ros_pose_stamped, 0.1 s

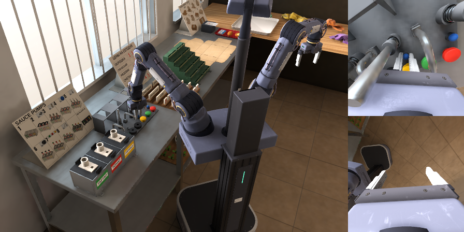R 182 -567 377, 0 0 -100, 0 -100 0, 110. L 426 404 30, 0 0 -100, 25 -97 0, 16. Base. Camera -1102 655 1232, 75 -24 -62, -30 -95 0
right_pose: {position: {x: 0.1824, y: -0.5668, z: 0.3766}, orientation: {x: -1.000, y: 0.000, z: 0.001, w: 0.001}}
right_gripper: {position: 0.1100}
left_pose: {position: {x: 0.4263, y: 0.4035, z: 0.0300}, orientation: {x: -0.992, y: -0.128, z: 0.002, w: 0.001}}
left_gripper: {position: 0.0159}
base: {forward: 0.0000, left: 0.0000, turn_left: 0.000}

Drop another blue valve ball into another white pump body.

right_pose: {position: {x: 0.1823, y: -0.5668, z: 0.3767}, orientation: {x: -1.000, y: 0.000, z: 0.000, w: 0.001}}
left_pose: {position: {x: 0.4258, y: 0.4040, z: 0.0462}, orientation: {x: -0.992, y: -0.128, z: 0.001, w: 0.001}}
left_gripper: {position: 0.0090}
